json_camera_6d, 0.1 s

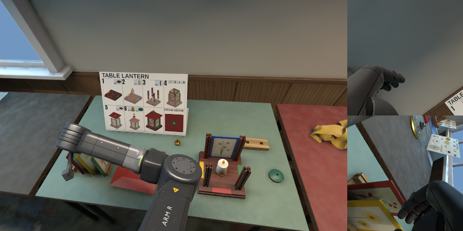R -351 108 696, 12 19 97, -99 -5 13, 16, tips 15 32 125, 21 62 126, 4 62 125, -12 63 122, -28 65 109. L -438 -167 405, 16 20 97, -16 97 -18, 96, tips 15 12 123, 21 -106 124, 4 -106 125, -13 -107 122, -28 -104 102. Base. Camera 750, -6 -66 -75
{"right": {"position": [-0.351, 0.108, 0.696], "rotation": [-0.076, 0.981, -0.180, -0.990, -0.052, 0.134], "gripper": 0.016, "thumb": [0.015, 0.032, 0.125], "index": [0.021, 0.062, 0.126], "middle": [0.004, 0.062, 0.125], "ring": [-0.012, 0.063, 0.122], "little": [-0.028, 0.065, 0.109]}, "left": {"position": [-0.438, -0.167, 0.405], "rotation": [0.974, 0.125, -0.191, -0.159, 0.971, -0.178], "gripper": 0.096, "thumb": [0.015, 0.012, 0.123], "index": [0.021, -0.106, 0.124], "middle": [0.004, -0.106, 0.125], "ring": [-0.013, -0.107, 0.122], "little": [-0.028, -0.104, 0.102]}, "base": [0.000, 0.000, 0.000]}

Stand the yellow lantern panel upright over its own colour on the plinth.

{"right": {"position": [-0.350, 0.122, 0.711], "rotation": [-0.074, 0.979, -0.188, -0.989, -0.048, 0.137], "gripper": 0.015, "thumb": [0.015, 0.032, 0.124], "index": [0.021, 0.062, 0.126], "middle": [0.004, 0.062, 0.125], "ring": [-0.012, 0.063, 0.122], "little": [-0.028, 0.065, 0.109]}, "left": {"position": [-0.438, -0.167, 0.405], "rotation": [0.974, 0.126, -0.190, -0.160, 0.971, -0.178], "gripper": 0.096, "thumb": [0.015, 0.012, 0.123], "index": [0.021, -0.106, 0.124], "middle": [0.004, -0.106, 0.125], "ring": [-0.013, -0.107, 0.122], "little": [-0.028, -0.104, 0.102]}, "base": [0.000, 0.000, 0.000]}
